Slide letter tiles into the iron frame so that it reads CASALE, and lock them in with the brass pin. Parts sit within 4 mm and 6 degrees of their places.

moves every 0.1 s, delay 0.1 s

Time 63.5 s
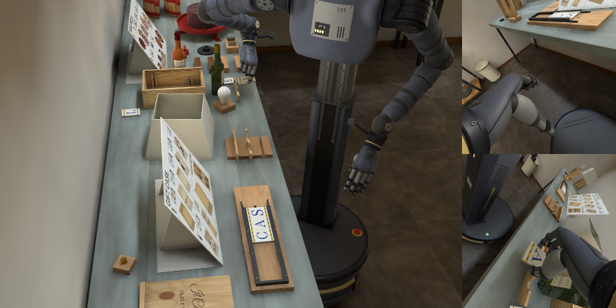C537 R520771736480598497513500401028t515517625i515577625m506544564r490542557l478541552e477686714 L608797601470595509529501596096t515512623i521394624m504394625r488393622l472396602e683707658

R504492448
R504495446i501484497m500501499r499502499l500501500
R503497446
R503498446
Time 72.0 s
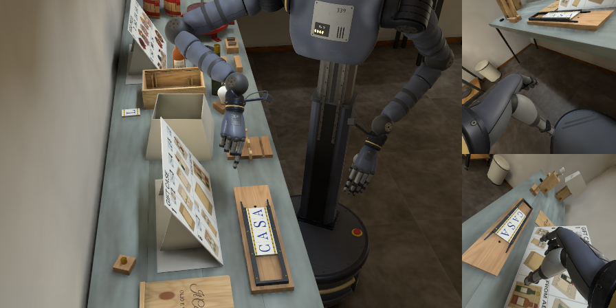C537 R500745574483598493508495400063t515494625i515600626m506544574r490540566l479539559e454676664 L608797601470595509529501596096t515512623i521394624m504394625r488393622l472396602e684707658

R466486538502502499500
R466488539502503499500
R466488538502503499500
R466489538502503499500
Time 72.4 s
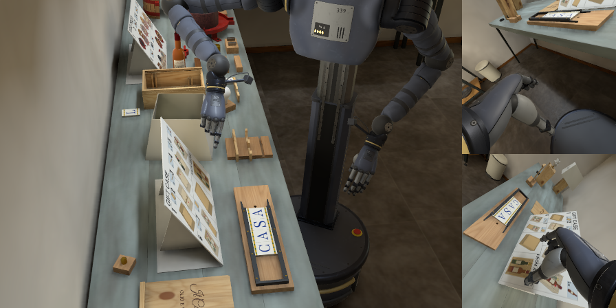C537 R483738593484599497504497400063t515494625i515600626m506544574r490540566l479539559e454660685 L608797601470595509529501596096t515512623i521394624m504394625r488393622l472396602e684707658

R466489538501503499500
R466489539501504499500
R466489539501504499500
R465490538501504499500
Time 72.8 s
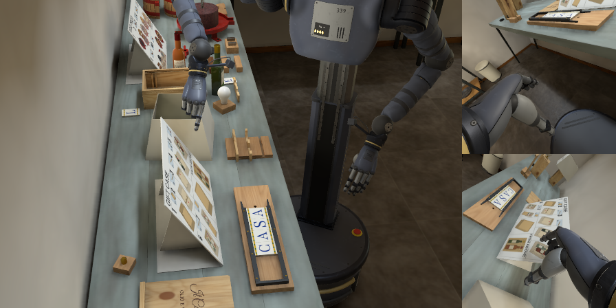C537 R468733611486599499499499400063t515494625i515600626m506544574r490540566l479539559e460644702 L608797601470595509529501596096t515512623i521394624m504394625r488393622l472396602e684707658

R465490538501505499500
R465491538501506498500e518466518
R465492539501507498500e516463508
R466492539500507499500
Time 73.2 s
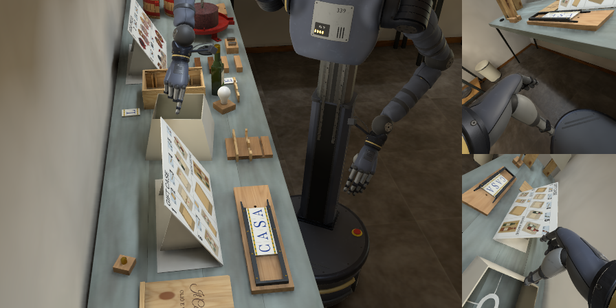C537 R452729628488599501490500401063t515494625i515600626m506544574r490540566l479539559e468628710 L608797601470595509529501596096t515512623i521394624m504394625r488393622l472396602e683707658

R466493537500508499500
R466494537500510499500
R466496537500511498500e501472476
R465498539500513498500e500485485
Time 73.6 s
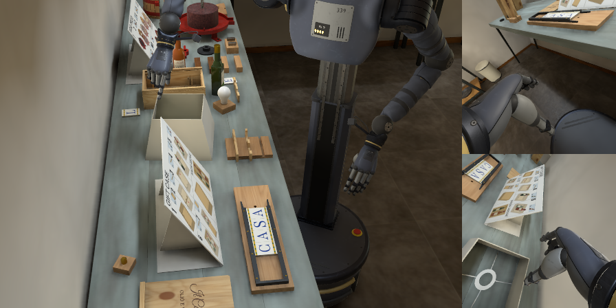C537 R437726645490599502476500403063t515494625i515600626m506544574r490540566l479539559e470610700 L608797601470595509529501596096t515512623i521394624m504394625r488393622l472396602e683707658

R466501541500516498500e499495493
R468504539499517499500e499502499
R471506535499518499500
R474507531500518499500
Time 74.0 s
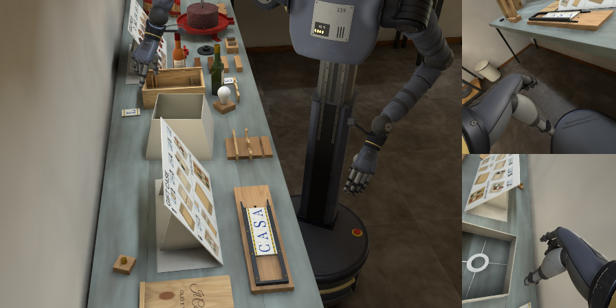C537 R423727662494600503452499412063t515494625i515600626m506544574r490540566l479539559e469610698 L608797601470595509529501596096t515512623i521394624m504394625r488393622l472396602e684707658

R476508528500518499500
R478509527499518499500
R479509527499518499500
R479508526499518499500
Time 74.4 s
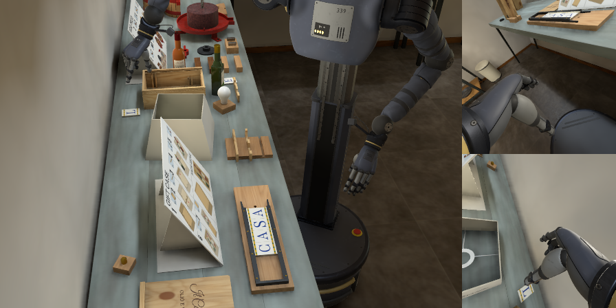C537 R413731674497600503430500429063t515494625i515600626m506544574r490540566l479539559e468615700 L608797601470595509529501596096t515512623i521394624m504394625r488393622l472396602e684707658

R479508525499518499500
R480510525500518499500
R479513525500518500500
R479518525499518500500
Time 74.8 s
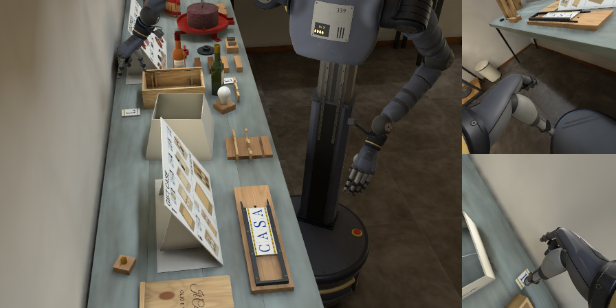C537 R405735684499600502415500448063t515494625i515600626m506544574r490540566l479539559e466621702 L608797601470595509529501596096t515512623i521394624m504394625r488393622l472396602e684707658

R479524525499518500500
R480533523499516500500
R483541520499514500500
R487546515500511500500
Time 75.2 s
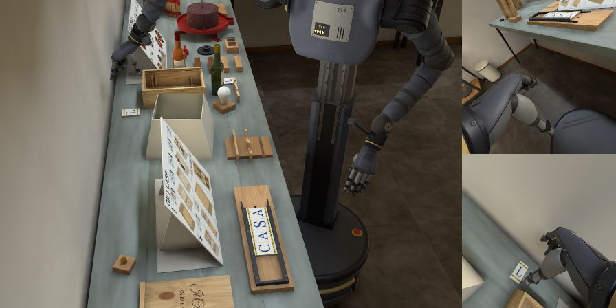C537 R396748694500600500404500472063t515494625i515600626m506544574r490540566l479539559e461636701 L608797601470595509529501596096t515512623i521394624m504394625r488393622l472396602e684707658

R490548511500508500500
R494544507500505501500
R497537504
R499527502
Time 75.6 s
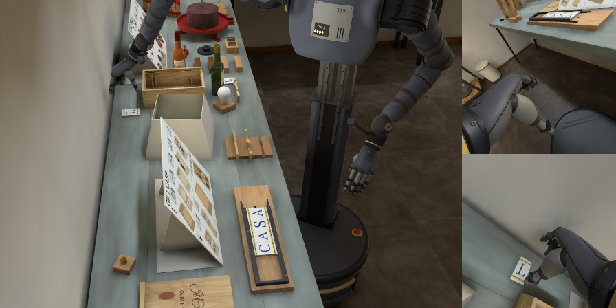C537 R393769698500600499402500482063t515494625i515600626m506544574r490540566l479539559e457654697 L608797601470595509529501596096t515512623i521394624m504394625r488393622l472396602e684707658

R500518500
R500509500
R500504501
hold
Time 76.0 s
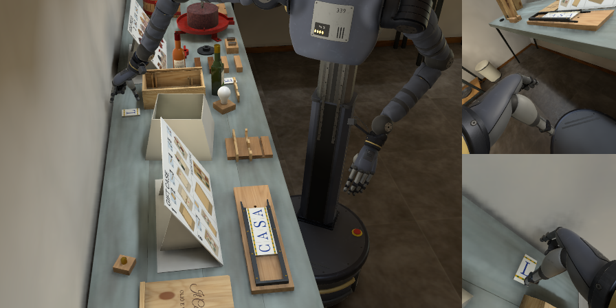C537 R392774698499600500402499482063t515494625i515600626m506544574r490540566l479539559e457660695 L608797601470595509529501596096t515512623i521394624m504394625r488393622l472396602e684707658

hold
R504508505
R508518510
R509526511
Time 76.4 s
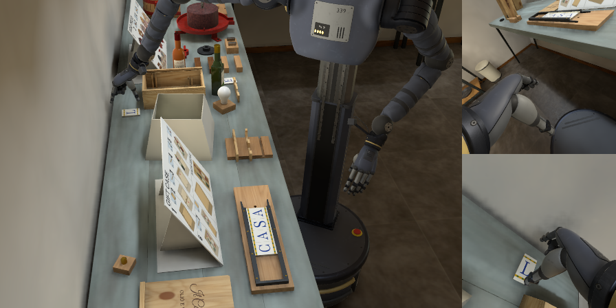C537 R394778701499600500402499482063t515494625i515600626m506544574r490540566l479539559e457664695 L608797601470595509529501596096t515512623i521394624m504394625r488393622l472396602e684707658

R507529511
R504527506
R501521502
R500514501
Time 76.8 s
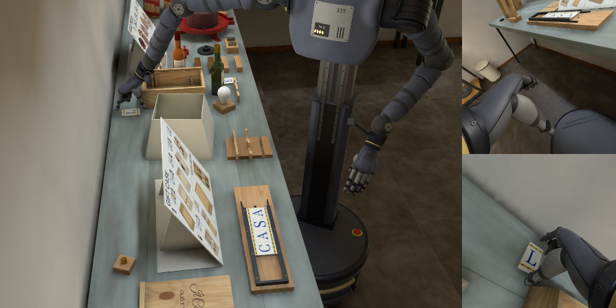C537 R396789704500600500402500482063t515494625i515600626m506544574r490540566l479539559e460677693 L608797601470595509529501596096t515512623i521394624m504394625r488393622l472396602e684707658

R501508500t500502500i500498500
R500505500t500510500i500490500
R499504501i500489500
Rt500511500i500490500
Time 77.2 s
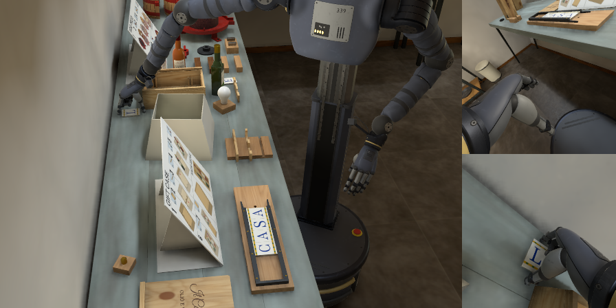C537 R396792704499600500402499482055t515498625i515592626m506544574r490540566l479539559e461680692 L608797601470595509529501596096t515512623i521394624m504394625r488393622l472396602e684707658

Rt500511500i500496500
Rt500510500i500496500
Rt500501500i500496500
Rt500504500m500500499
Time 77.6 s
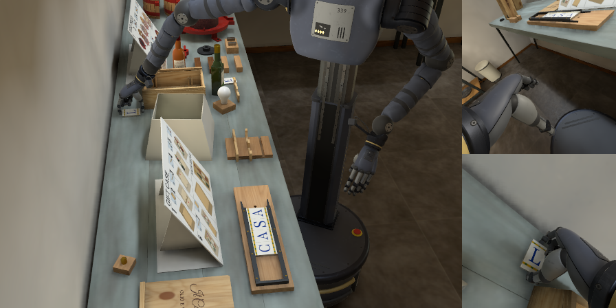C537 R396792704499600500402499482050t515502624i515589625m506544574r490540566l479539559e461680692 L608797601470595509529501596096t515512623i521394624m504394625r488393622l472396602e684707658

Rt501510501i501490501m500500497r500501498l500500498
Rt501518500i501485500r500500497l501500497
Ri501484500m500500497r500500497
Rt501518500m500500497r500500497l501501497e500503494
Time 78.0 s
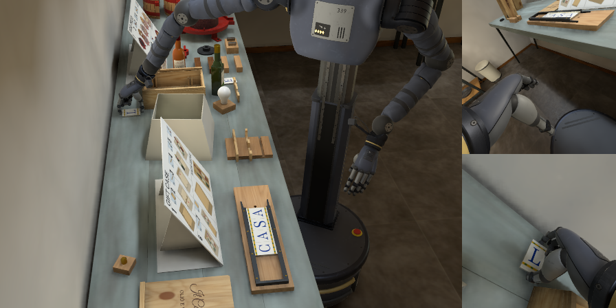C537 R396792704499600500402499482048t515503624i515588626m506544571r490540563l479539556e461680692 L608797601469595509529501596096t515512623i521394624m504394625r488393622l472396602e684707658

R501504499i501484500m500500497r500500497
Rt500518500m500500497r500500497l500500498e499504492
Rm500500497r500500497l500500498
R501496499e495493495
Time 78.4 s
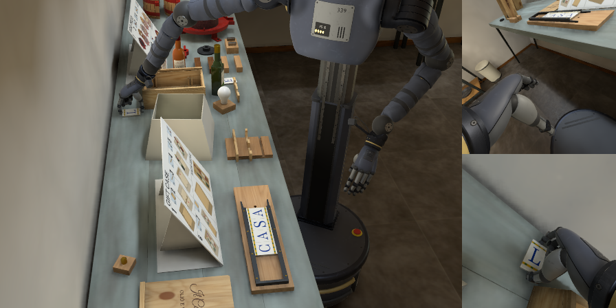C537 R396792704499600500402499482048t515503624i515588626m506544567r490540560l479540554e461681690 L608797601469595509529501596096t515512623i521394624m504394625r488393622l472396602e683707658

R501484499i501483499m500500497r500501497l500501498
R498467499
R500454498500499500500
R502447495500497499500m500501498r500501499l500501499
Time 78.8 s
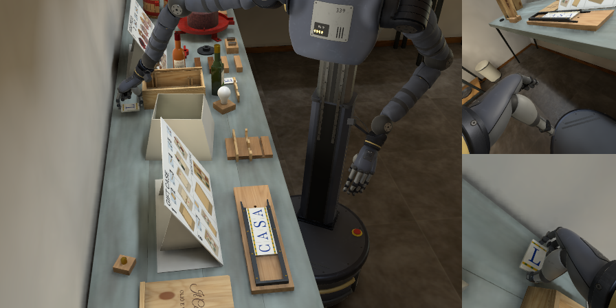C537 R396777703499600500402499481047t515504625i515588626m506544564r490541557l478541552e457664693 L608797601470595509529501596096t515512623i521394624m504394625r488393622l472396602e683707658

R502446491500496499500
R501447486500494500500
R501449482500492500500r500501499
R502451478500491499500
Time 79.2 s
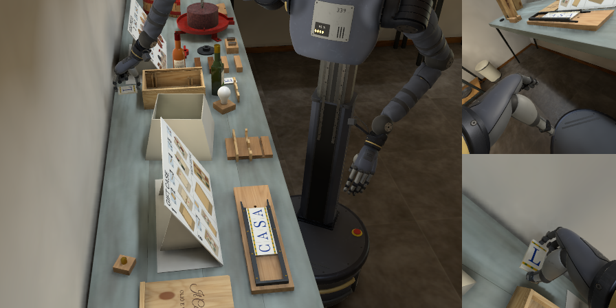C537 R396754697499600501404500472048t515504625i515588626m506545563r490542556l478541551e461641703 L608797601470595509529501596096t515512623i521394624m504394625r488393622l472396602e683707658

R504453473499489499500
R506457467499488500500
R510462462500488500500
R514469459500488499500
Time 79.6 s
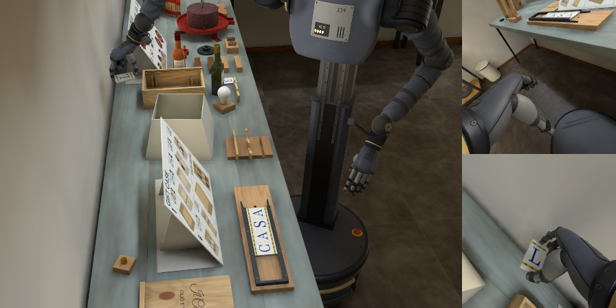C537 R399737684499600501410500457048t515504625i515588626m506545563r490542556l478541551e466626706 L608797601470595509529501596096t515512623i521394624m504394625r488393622l472396602e683707658

R519475458499489499500
R523484460499492500500
R525491466e518511533
R528496470499498499500e515518529
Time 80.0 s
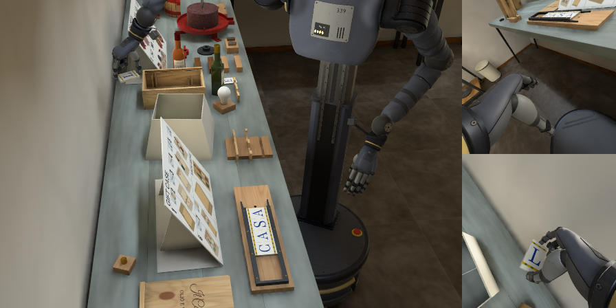C537 R410729665499600500415500447048t515504625i515588626m506545563r490542556l478541551e472623713 L608797601470595509529501596096t515512623i521394624m504394625r488393622l472396602e683707658

R531499470500500499500e512522524
R536503467500502500500e510525521
R539506466500504500500
R541509467500505500500
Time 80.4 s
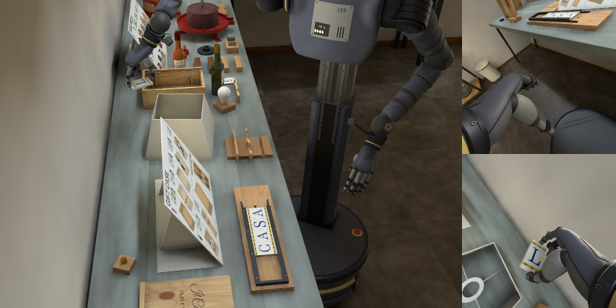C537 R426731651500600500413500450048t515504625i515588626m506545563r490542556l478541551e476634721 L608797601470595509529501596096t515512623i521394624m504394625r488393622l472396602e683707658

R542510469500506500500
R542511470500507499500
R542511470500508499500
R542511470500508500500
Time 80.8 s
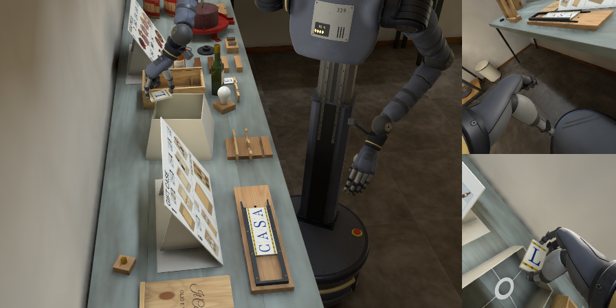C537 R445736638500600500408500460048t515504625i515588626m506545563r490542556l478541551e470643717 L608797601470595509529501596096t515512623i521394624m504394625r488393622l472396602e683707658

R542512469500507500500
R542513469500507500500
R541513469501508500500
R540513469501508500500
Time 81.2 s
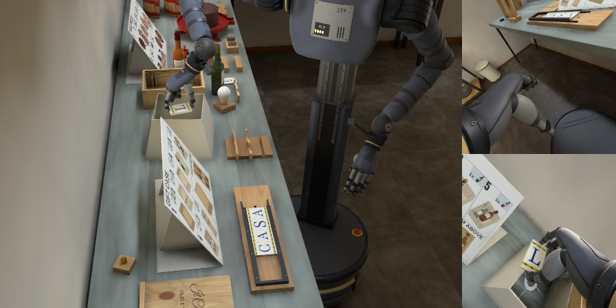C537 R461741626500600500405500470048t515504625i515588626m506545563r490542556l478541551e458652698 L608797601470595509529501596096t515512623i521394624m504394625r488393622l472396602e683707658

R541513468500507500500
R540514468500506500500e487527430
R539514467500505499500e495525428
R539514466500505500500
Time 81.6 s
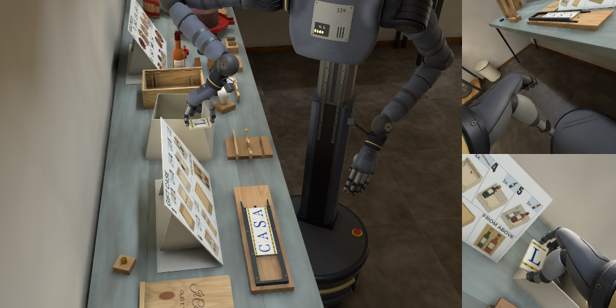C537 R478747611500600500402500479048t515504625i515588626m506545563r490542556l478541551e452664667 L608797601470595509529501596096t515512623i521394624m504394625r488393622l472396602e683707658

R539516466501504500500
R538517466501503499500
R537516466500503500500
R537517465500503500500e526525449
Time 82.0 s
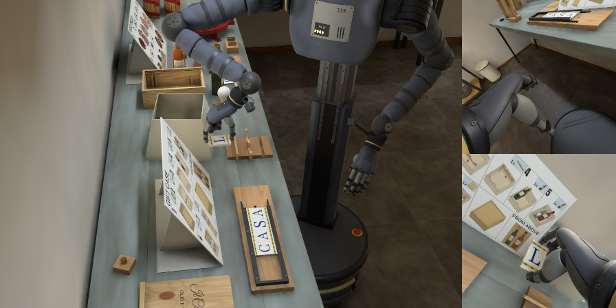C537 R495754596499600500401500485048t515504625i515588626m506545563r490542556l478541551e459677641 L608797601470595509529501596096t515512623i521394624m504394625r488393622l472396602e683707658

R536519465e529522453
R535520465500501500500e531522459
R533521467499501500500e533522465
R531523469499501500500e533520470
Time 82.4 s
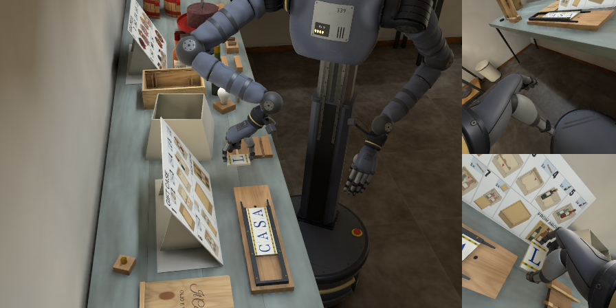C537 R513765579499600500401499488048t515504625i515588626m506545563r490542556l478541551e472687622 L608797601470595509529501596096t515512623i521394624m504394625r488393622l472396602e683707658

R526524475e530518477
R519523480e525514484
R511519488
R505514494t502517500
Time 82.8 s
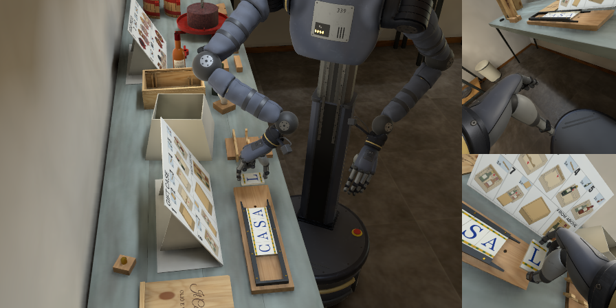C537 R520773572499600500401499488048t515504625i515588626m506545563r490542556l478541551e484694614 L608797601470595509529501596096t515512623i521394624m504394625r488393622l472396602e683707658

R502509498500501499500
R501504500
hold
hold
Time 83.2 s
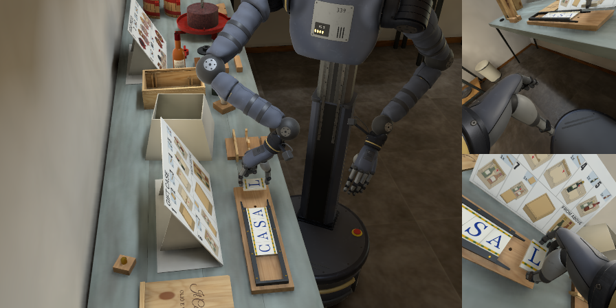C537 R520776571500600500401500489048t516503625i515588626m506545563r490542556l478541551e485695614 L608797601470595509529501596096t515512623i521394624m504394625r488393622l472396602e683707658

R500509501499500501500
R499518501499501501500
R500521501
R500518500
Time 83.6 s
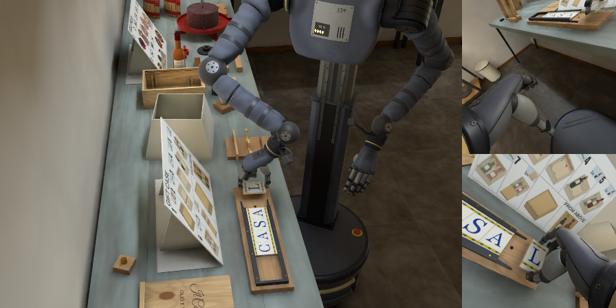C537 R520782572499600500401499490048t516503625i515588626m506545563r490542556l478541551e488698615 L608797601470595509529501596096t515512623i521394624m504394625r488393622l472396602e683707658

R500513501
R500507500
R500504500t500518499
R500503500t500513500i501488500
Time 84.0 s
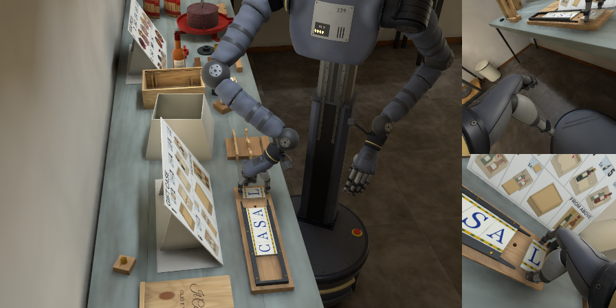C537 R520787572499600500401499490048t516503624i515588626m506545563r490542556l478541551e489700615 L608797601470595509529501596096t515512623i521394624m504394625r488393622l472396602e683707658

R500500500t500504500i500496500e501498497
R500497500t500499500i500501500
Rt500498500i500502500
Rt500497500i500503500
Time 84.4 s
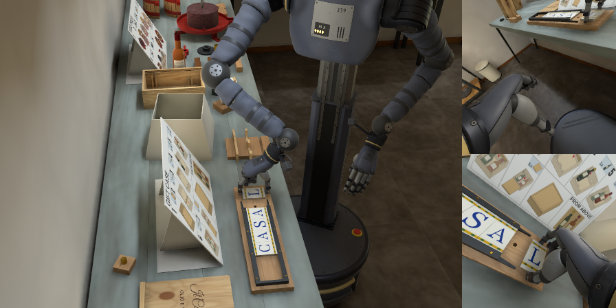C537 R520786572499600500401499490051t515501624i515590625m506545563r490542556l478541551e489700615 L608797601470595509529501596096t515512623i521394624m504394625r488393622l472396602e683707658

Rt500496500i500504500
Rt500495500i500507500m500499505r500500503l500499501
Rm500498507r500499504l501498505
Rm500499507r500498507l500499504
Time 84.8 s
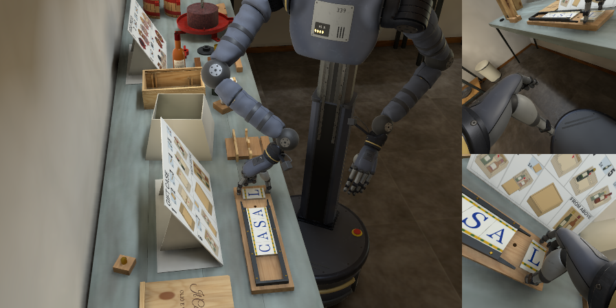C537 R520786572499600500401499490059t515496624i515597625m506543567r490542558l478540553e489700615 L608797601470595509529501596096t515512623i521394624m504394625r488393622l472396602e683707658

R500500502m500500506r500500504l500499503
R500500510r500500503l500500502
R498501519m500500503r500500502
R493501521l501500502
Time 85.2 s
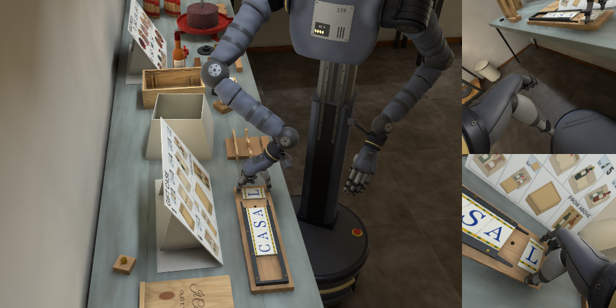C537 R520786577499600500401499490060t515496624i515598625m506543574r490541564l478540557e487700617 L608797601470595509529501596096t515512623i521394624m504394625r488393622l472396602e683707658

R488501518r500500502
R480501510r500500502l500500502
R476501501r500499501e485491507
R478500493r500499501e490490501
